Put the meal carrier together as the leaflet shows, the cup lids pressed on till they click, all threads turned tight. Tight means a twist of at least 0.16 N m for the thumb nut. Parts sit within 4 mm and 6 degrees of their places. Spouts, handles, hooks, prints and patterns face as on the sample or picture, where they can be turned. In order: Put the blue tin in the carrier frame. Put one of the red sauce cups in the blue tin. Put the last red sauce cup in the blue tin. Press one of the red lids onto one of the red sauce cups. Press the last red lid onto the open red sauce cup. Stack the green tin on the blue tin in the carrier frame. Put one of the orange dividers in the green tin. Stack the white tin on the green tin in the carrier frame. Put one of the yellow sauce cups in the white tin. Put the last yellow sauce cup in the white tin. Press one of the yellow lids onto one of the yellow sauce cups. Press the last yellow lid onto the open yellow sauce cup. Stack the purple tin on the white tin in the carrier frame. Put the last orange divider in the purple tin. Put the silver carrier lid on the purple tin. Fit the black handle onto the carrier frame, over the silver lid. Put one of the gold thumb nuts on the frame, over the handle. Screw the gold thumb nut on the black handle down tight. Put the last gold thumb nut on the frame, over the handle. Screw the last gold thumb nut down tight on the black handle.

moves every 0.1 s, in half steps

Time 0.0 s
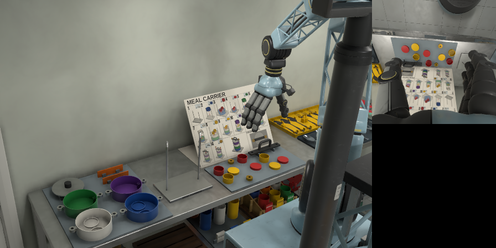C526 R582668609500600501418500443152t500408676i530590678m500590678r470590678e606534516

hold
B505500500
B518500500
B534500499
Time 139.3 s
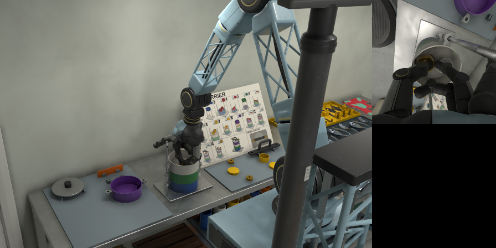C526 R503707592487599510426484565002t500486675i530623658m500511678r470475619e554542538

Rt500496499m500503500
Rt500495499m500504500
Rt500494500m500502500
Rt500492501
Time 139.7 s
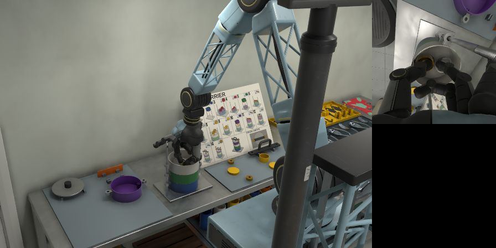C526 R502707593487599510426484565008t500483674i530623658m500514678r470475619e554542538

Rt500492503
Rt500494503m500499500
Rt500498503
Rt500501502
Rt500502502
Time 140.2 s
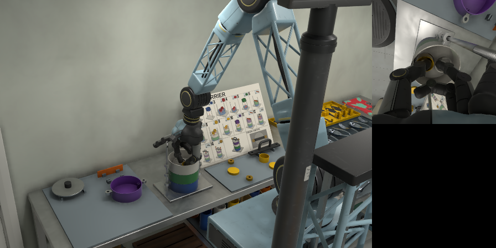C526 R502706593487599510426484565009t500481676i530623658m500513678r470475619e554542538

Rt500502501
Rt500502500
Rt500500498
R502492500t500499497
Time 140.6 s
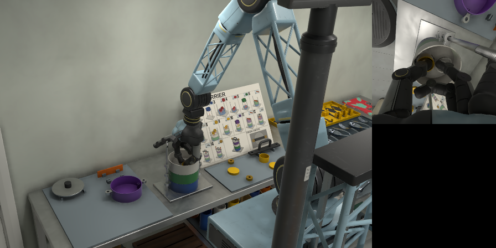C526 R503707592487599510426484565006t500484676i530623658m500513678r470475619e554542538

R504472499t500496496
R516454497t500496498
R535444492t500498501m500501500
R555444489t500500503
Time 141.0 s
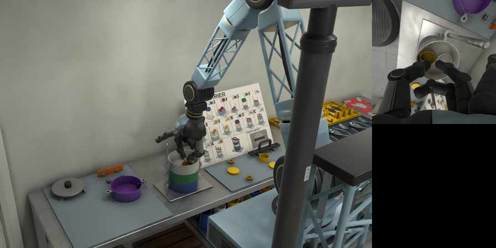C526 R506699592487599510426483565009t500480673i530623658m500513678r470475619e559537533

R567446489
R572452494
R576458503
R579470523498492498500
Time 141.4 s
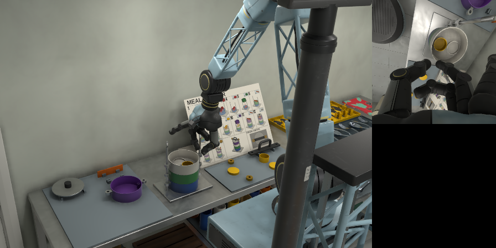C526 R520689591486599510426483565010t500481676i530623658m500514678r470475619e570531523

R581484545499478494500
R582500567501468492500
R577512582501464492500
R576518587503466491500
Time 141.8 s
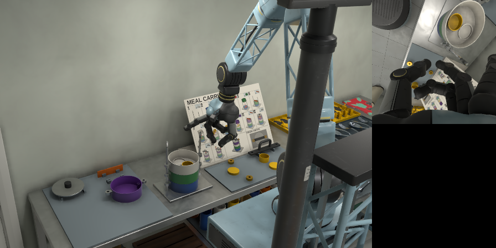C526 R536688602489599508414486550010t500481676i530623658m500514678r470475619e578533528

R574520589503466491500
R574520589505466493500e541532562
R574518589505466493500e545534559
R576520589505466493500
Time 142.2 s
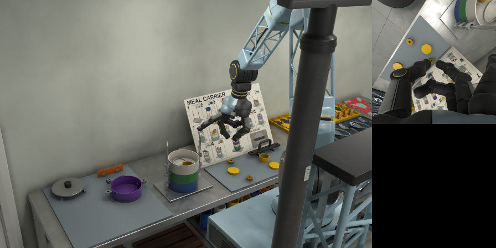C526 R551692620492599508404490528010t500481676i530623658m500514678r470475619e586539541

R575522585507466493500
R578528580507468493500
R583536571507474495500
R587546556506482497500
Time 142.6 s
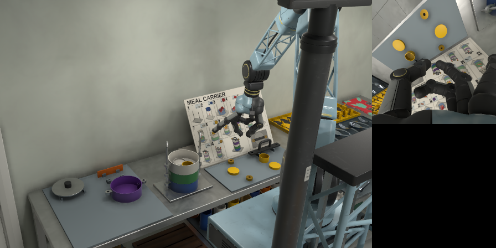C526 R567697637494599509400494506010t500481676i530623658m500514678r470475619e595547552

R592554541
R594560529
R591564523
R582560517
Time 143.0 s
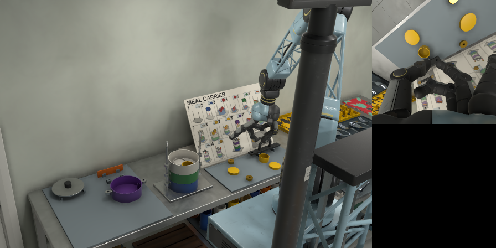C526 R586709644494599510400494502010t500481676i530623658m500514678r470475619e605555560

R567548513
R546538508
R525534504
R509526503
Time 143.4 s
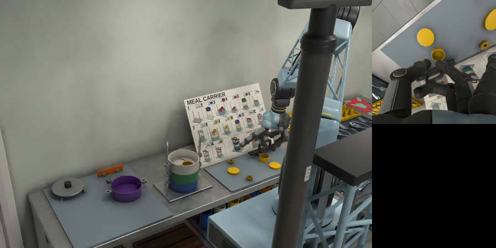C526 R596718646494599511400494502010t500481676i530623658m500514678r470475619e612561564

R502514500
hold
hold
hold
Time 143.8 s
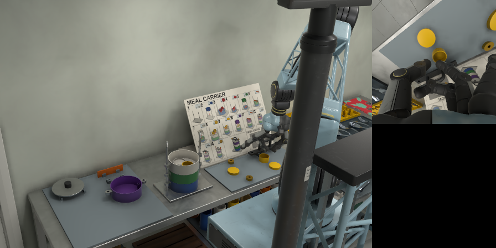C526 R597720646495599511400495502010t500481676i530623658m500514678r470475619e612562565

Rm500503501
hold
Rm500502500
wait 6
R498510500
R498522500
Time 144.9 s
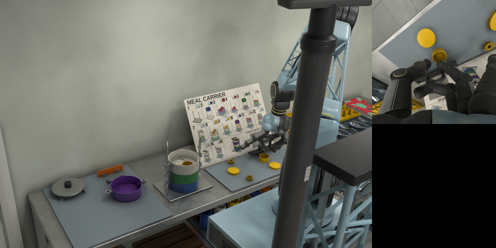C526 R596721646495599511400494502012t500481676i530623658m500516678r470475619e612563565

R498536502
R498542502
R498540500
R498528500
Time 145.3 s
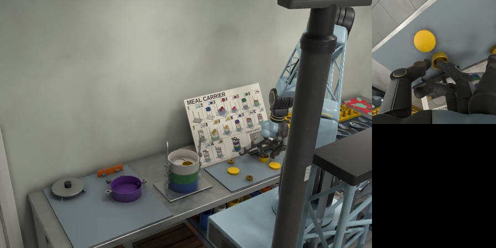C526 R596729646495599511400494502012t500481676i530623658m500516678r470475619e611567570

R500514500
hold
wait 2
Rt500506500m500496500
hold
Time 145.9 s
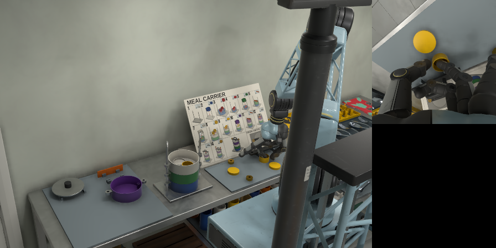C526 R596730646495599511400495502010t500482676i530623658m500516678r470475619e611568571

Rm500495500
Rm500495499
Rm500496499
Rm500496499
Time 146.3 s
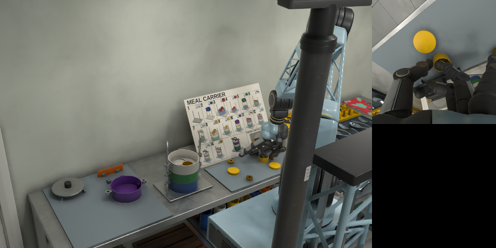C526 R596730646495599511400495502001t500486676i530623658m500511678r470475619e611568571

Rt500502500m500494498
Rt500503499m500493497
Rt500504499
Rt500505498
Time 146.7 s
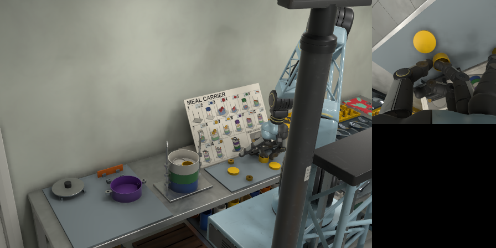C526 R596730646495599511400495502000t500486676i530623658m500509677r470475619e611568571

Rt500505497m500494497
Rt500505497
hold
R500490500
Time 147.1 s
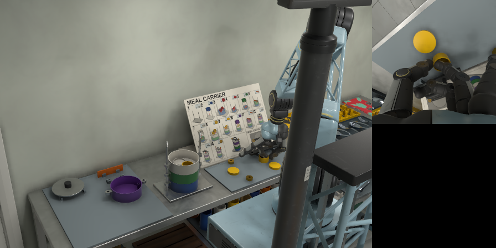C526 R596730646495599511400495502000t500487675i530623658m500509677r470475619e611568571

R498472500
R488458498
R468456493
R443464489
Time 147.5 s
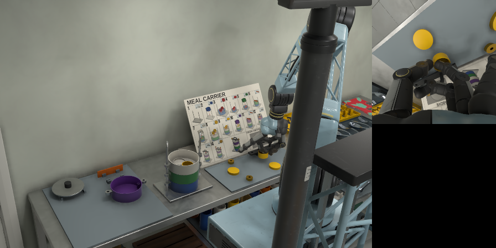C526 R594723646495599511400494502000t500487675i530623658m500509677r470475619e610564567

R418474481
R401482478
R393484478
R392480476498500498500
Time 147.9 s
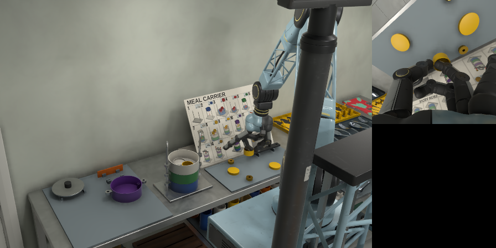C526 R575719642495599511400495502000t500487675i530623658m500509677r470475619e598559565

R394472473
R395468469498504498500
R399462466500508498500
R401456466500512498500
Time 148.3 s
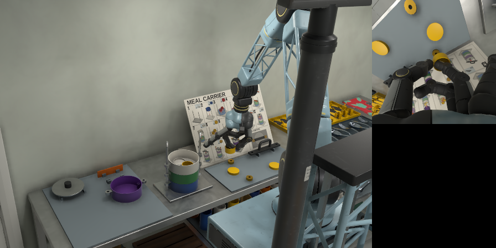C526 R554713636496599510400496505000t500487675i530623658m500509677r470475619e583554561

R403450464500512498500
R406450461499512496500
R406450461499512496500
R405450463499512496500
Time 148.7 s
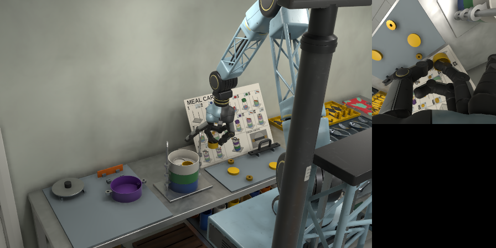C526 R535703628499599511401498514000t500487675i530623658m500509677r470475619e570548552

R407450463498512498500
R407448463498510498500
R407448463499510496500
R409452465499512496500
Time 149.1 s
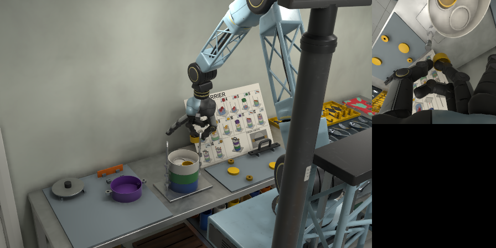C526 R516692621502599510402500521000t500487675i530623658m500509677r470475619e560543543

R417460465499512496500
R434474460498510498500
R454490453
R477512445500502500500
